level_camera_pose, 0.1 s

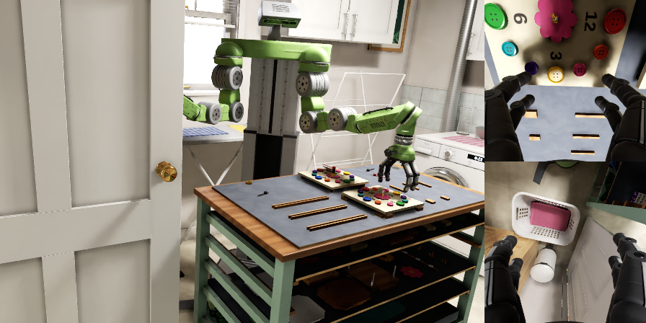R -296 442 1591, 0 100 0, 72 0 -69, 126, tips 18 -74 147, 18 74 147, -18 74 147, -18 -74 147. L 594 450 1417, 1 100 0, -52 0 85, 96, tips 18 58 147, 18 -54 146, -18 -54 147, -18 54 147. Base. Camera 522, 2 27 96, 100 -6 0
R426610648500600500572500431126t500500500i500500500m500500500r500500500 L649612604501600500448500585096t500500500i500500500m500500500r500500500 B500500500

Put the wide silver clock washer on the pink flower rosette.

L657613611502600501448500585081t500494500i500512500m500512500r500488500
